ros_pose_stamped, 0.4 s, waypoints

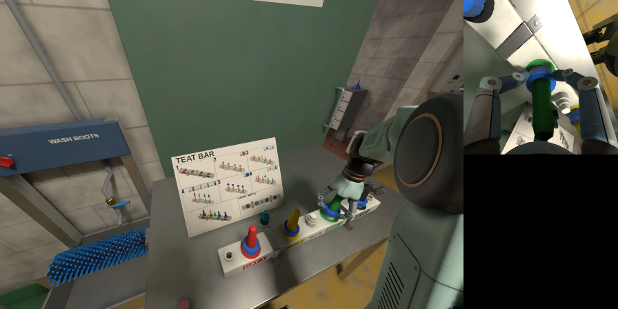R 271 -292 98, -1 5 -100, -38 92 5, 45, tips 0 -29 146, 26 15 147, -27 16 146. Base. Camera 71 179 574, 77 -29 -56, -36 -93 0
pose: {position: {x: 0.2706, y: -0.2920, z: 0.0977}, orientation: {x: 0.195, y: -0.980, z: -0.025, w: 0.000}}
gripper: {position: 0.0446}
thumb: {thumb_x: 0.0000, thumb_y: -0.0294, thumb_z: 0.1461}
index: {index_x: 0.0264, index_y: 0.0150, index_z: 0.1467}
middle: {middle_x: -0.0269, middle_y: 0.0157, middle_z: 0.1456}
base: {forward: 0.0000, left: 0.0000, turn_left: 0.000}

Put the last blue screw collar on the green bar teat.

pose: {position: {x: 0.2707, y: -0.2915, z: 0.0978}, orientation: {x: 0.195, y: -0.981, z: 0.001, w: 0.001}}
gripper: {position: 0.0600}
thumb: {thumb_x: 0.0000, thumb_y: -0.0377, thumb_z: 0.1462}
index: {index_x: 0.0333, index_y: 0.0191, index_z: 0.1459}
middle: {middle_x: -0.0340, middle_y: 0.0197, middle_z: 0.1457}
base: {forward: 0.0002, left: 0.0000, turn_left: 0.000}
